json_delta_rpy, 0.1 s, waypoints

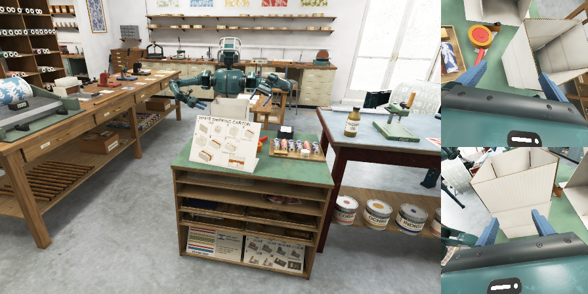R 545 -105 225, 1 94 -34, 100 -1 0, 70. L 533 298 292, 50 -47 -73, -48 -85 22, 110. Base. Camera 2348 365 786, -88 -17 -44, -19 98 1

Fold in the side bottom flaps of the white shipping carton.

{"right": {"position": {"x": 0.0, "y": 0.6, "z": 5.6}, "rotation": {"roll": -0.9, "pitch": 0.1, "yaw": -0.2}}, "left": {"position": {"x": 12.4, "y": -23.2, "z": 28.8}, "rotation": {"roll": 12.1, "pitch": 10.3, "yaw": 15.3}}, "base": {"forward": -0.1, "left": -0.5, "turn_left": 0.0}}
